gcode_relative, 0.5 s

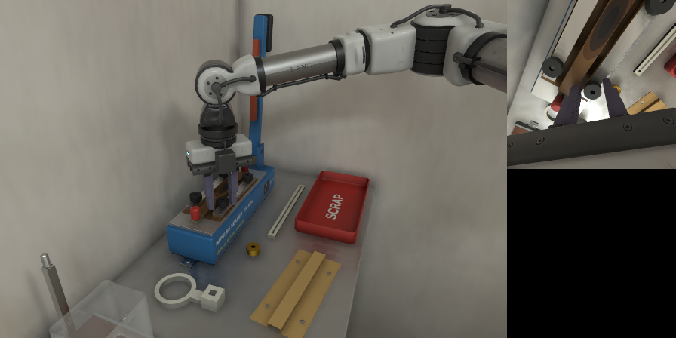R 783 53 96, 0 0 -100, -37 -93 0, 34. Base. Camera 345 405 428, 64 -64 -43, -71 -71 0

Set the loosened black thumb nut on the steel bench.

G91 G1 X0.0 Y-0.4 Z0.4 A0.0 B0.0 C-27.8 S14.9
